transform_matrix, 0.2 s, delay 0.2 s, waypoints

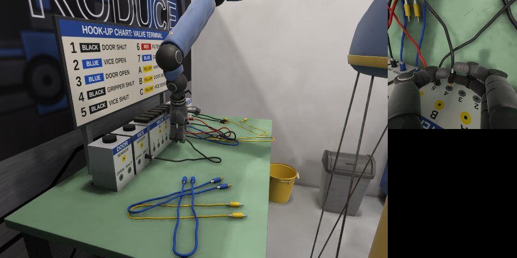R 696 -367 910, -4 -35 -93, 25 90 -35, 6, tips 0 -16 158, 15 11 160, -15 14 160. Base. Camera 673 596 1287, -3 -94 -33, -100 3 0
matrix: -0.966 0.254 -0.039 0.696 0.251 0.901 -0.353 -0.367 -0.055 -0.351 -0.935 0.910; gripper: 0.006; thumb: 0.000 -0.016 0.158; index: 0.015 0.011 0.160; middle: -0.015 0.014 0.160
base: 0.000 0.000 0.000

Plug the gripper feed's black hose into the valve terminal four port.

matrix: -0.965 0.259 -0.026 0.716 0.252 0.902 -0.350 -0.385 -0.067 -0.344 -0.936 0.884; gripper: 0.000; thumb: 0.000 0.005 0.144; index: 0.015 -0.007 0.149; middle: -0.015 -0.005 0.150
base: 0.000 0.000 0.001
